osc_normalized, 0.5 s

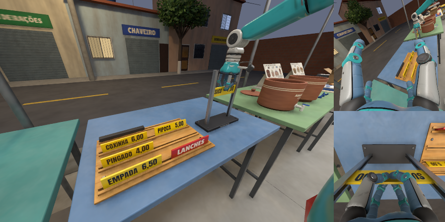R 429 -636 197, 4 1 -100, 80 60 3, 5, tips 0 -8 122, 9 0 122, 0 10 123, -10 0 122. L 415 177 395, 46 -88 -7, -82 -46 33, 126, tips 0 73 123, 73 0 123, 0 -73 123, -73 0 123. Base. Head -37 25. Camera 150 -55 338, 73 -54 -43, -60 -80 0

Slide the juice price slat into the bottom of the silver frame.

[0.002, -0.001, -0.645, 0.000, 0.000, 0.000, 1.00, 0.000, 0.000, 0.000, 0.000, 0.000, -0.006, 0.000, 0.000, 0.000, 0.000, 0.000, 0.000, 0.000, 0.000, 0.000, 0.000, 0.000, 0.000, -1.00, 0.000, 0.000, 0.000, 0.000, 0.000, 0.000, 0.000, 0.000, 0.000, 0.000, 0.000, 0.000, 0.000, 0.000, 0.000, 0.000, 0.000]
